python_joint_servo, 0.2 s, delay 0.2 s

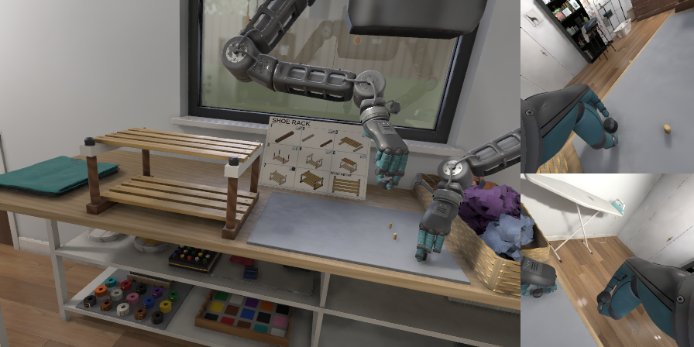R joints 15 39 -79 122 -10 -65 62, 284 -30 218, 1 1 -100, 90 44 1, 10, tips 17 29 124, 16 63 125, 7 45 62, -10 43 55. L joints 26 37 -110 91 -33 -47 104, 227 107 26, 0 -1 -100, -90 43 -1, 23, tips 15 -20 124, 15 -74 125, 6 -43 75, -10 -40 66. Torso joints 710. Base. Camera 988 -186 426, -93 -18 -31, -22 97 8
right.servo_j([0.266, 0.689, -1.374, 2.131, -0.177, -1.132, 1.077])
right.gripper.move(0.010)
right.move_thumb(0.017, 0.029, 0.124)
right.move_index(0.016, 0.063, 0.125)
right.move_middle(0.007, 0.045, 0.062)
right.move_ring(-0.010, 0.043, 0.055)
left.servo_j([0.447, 0.638, -1.913, 1.585, -0.577, -0.825, 1.811])
left.gripper.move(0.023)
left.move_thumb(0.015, -0.020, 0.124)
left.move_index(0.015, -0.074, 0.125)
left.move_middle(0.006, -0.043, 0.075)
left.move_ring(-0.010, -0.040, 0.066)
torso.move(0.710)
base.move(0.000, 0.000, 0.000)

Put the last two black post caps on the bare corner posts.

right.gripper.move(0.000)
right.move_thumb(0.017, 0.040, 0.121)
right.move_index(0.017, 0.053, 0.122)
right.move_middle(0.007, 0.045, 0.063)
right.move_ring(-0.010, 0.042, 0.056)
left.servo_j([0.447, 0.639, -1.913, 1.586, -0.578, -0.826, 1.811])
left.gripper.move(0.015)
left.move_thumb(0.015, -0.027, 0.124)
left.move_index(0.015, -0.068, 0.125)
left.move_ring(-0.010, -0.040, 0.065)
